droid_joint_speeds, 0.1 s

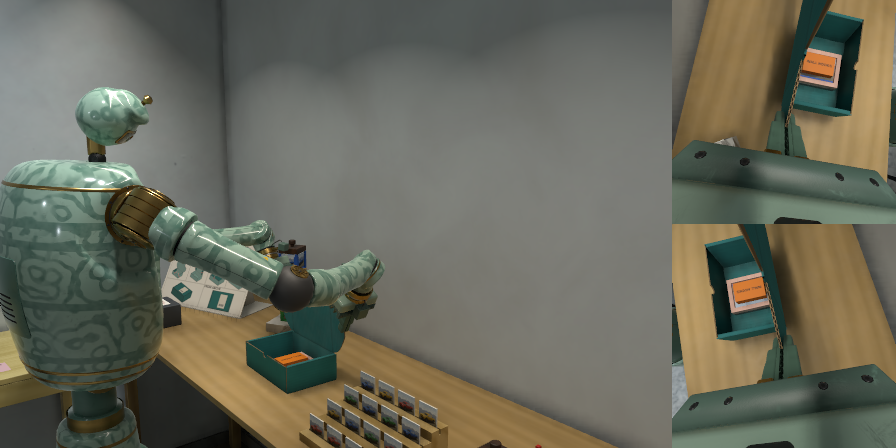R joints 56 41 -52 70 113 -86 -44, 560 -245 926, 12 52 -85, 99 -12 6, 2. L joints 62 9 -43 44 99 -97 -50, 599 80 925, -1 -52 -85, -99 12 -6, 2. Torso joints 388. Base. Camera -448 -1381 1459, 65 74 -17, 75 -66 -1

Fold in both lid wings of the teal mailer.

[-0.13, 0.19, -0.01, 0.42, -0.21, 0.29, 0.45, 1.00, -0.26, 0.25, -0.04, 0.70, -0.12, 0.16, 0.57, 1.00, 0.000, 0.000, 0.000, 0.00]
